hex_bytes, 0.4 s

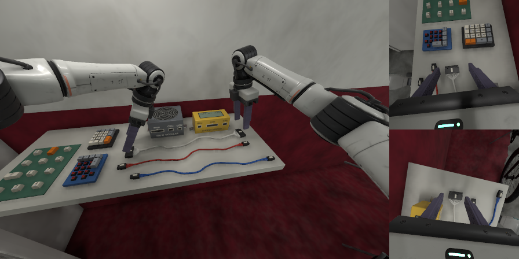R 209 320 484, 20 98 5, 25 0 -97, 64. L -250 327 369, -47 87 -13, -26 0 96, 87. Base. Head -6 37. Camera 387, 0 60 80, 100 0 0

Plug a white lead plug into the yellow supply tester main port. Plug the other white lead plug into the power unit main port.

74E84D9CE8008008008817207729597EE7FE81B86C800800800800800
